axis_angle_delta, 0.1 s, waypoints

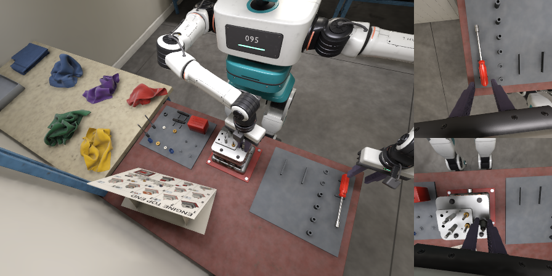R 425 95 174, 0 0 -100, 19 98 1, 20. L 342 507 121, 0 0 -100, 5 -100 0, 44. Base. Camera 724 209 866, -35 -34 -88, -47 87 -15

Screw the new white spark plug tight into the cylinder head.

right position: -0.1 0.0 0.0; rotation: -0.02 0.02 -1.00 28.0; gripper: 1.4
left position: 0.0 0.0 0.0; rotation: -0.10 -0.88 0.47 0.2
base: 0.0 0.0 0.0
